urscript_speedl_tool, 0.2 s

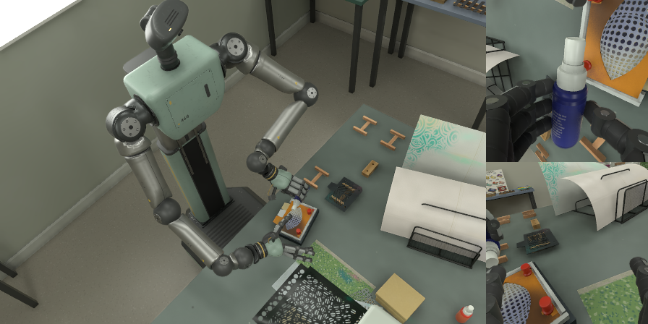R -1 1388 683, 88 18 44, 44 6 -90, 126, tips 0 -75 145, 23 99 133, 0 74 146, -23 102 129. L 16 1380 846, 63 75 -20, -65 65 38, 28, tips 0 25 145, 23 -21 146, 0 -21 146, -23 -21 147. Base. Camera 2293, -12 80 59, 99 15 0

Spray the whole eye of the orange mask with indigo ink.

speedl(in_tool([0.001, -0.002, 0.000, 0.00, 0.00, 0.00]), a=5) # right
rq_move(0) # right
set_thumb([0.000, 0.000, 0.000]) # right
set_index([0.000, 0.000, 0.000]) # right
set_middle([0.000, 0.000, 0.000]) # right
set_ring([0.000, 0.000, 0.000]) # right
speedl(in_tool([-0.002, 0.000, 0.000, 0.00, 0.00, 0.00]), a=5) # left
rq_move(228) # left
set_thumb([0.000, 0.000, 0.000]) # left
set_index([0.000, 0.000, 0.000]) # left
set_middle([0.000, 0.000, 0.000]) # left
set_ring([0.000, 0.000, 0.000]) # left
set_base([0.000, 0.000, 0.00])
